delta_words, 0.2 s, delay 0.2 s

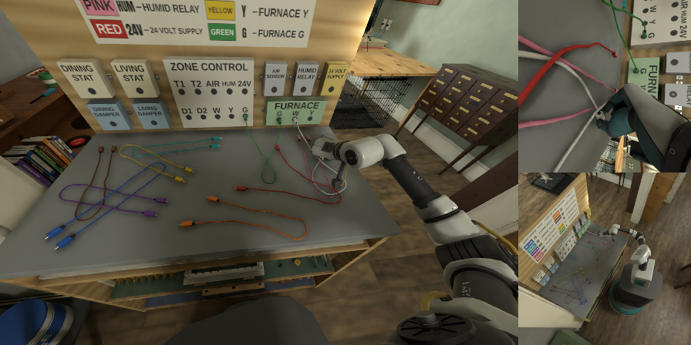R 268 453 517, 38 73 57, -83 0 55, 1, tips 15 34 124, 16 57 127, 6 43 73, -10 40 66, -21 39 59. Base. Head -17 39. Camera 1317, 3 74 68, 100 -4 0

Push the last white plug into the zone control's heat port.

R left 3 up 23 near 5 tipaway 0 close 1t502521492i504475489m500500496r500500496l501500495 E499500
